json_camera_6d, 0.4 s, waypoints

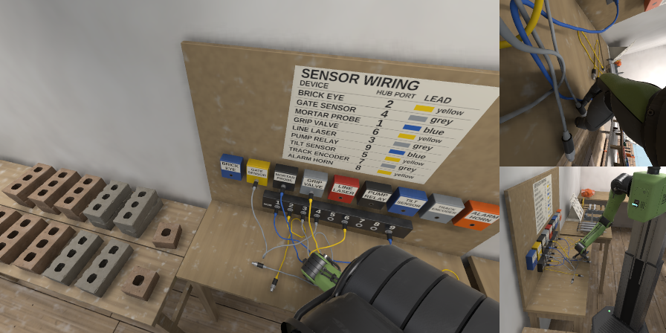R 316 462 725, 13 97 20, 98 -16 13, 14, tips 13 27 124, 14 69 125, 7 43 74, -10 41 66. Base. Head -34 46. Camera 1675, 0 -70 -72
{"arm": {"position": [0.316, 0.462, 0.725], "rotation": [-0.160, -0.181, 0.970, 0.979, -0.157, 0.132], "gripper": 0.014, "thumb": [0.013, 0.027, 0.124], "index": [0.014, 0.069, 0.125], "middle": [0.007, 0.043, 0.074], "ring": [-0.010, 0.041, 0.066]}, "base": [0.000, 0.000, 0.000], "head": [-0.599, 0.800]}

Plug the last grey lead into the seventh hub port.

{"arm": {"position": [0.316, 0.465, 0.727], "rotation": [-0.163, -0.182, 0.970, 0.978, -0.157, 0.135], "gripper": 0.000, "thumb": [0.015, 0.033, 0.124], "index": [0.015, 0.060, 0.126], "middle": [0.006, 0.043, 0.074], "ring": [-0.010, 0.041, 0.066]}, "base": [0.000, 0.000, 0.000], "head": [-0.599, 0.800]}
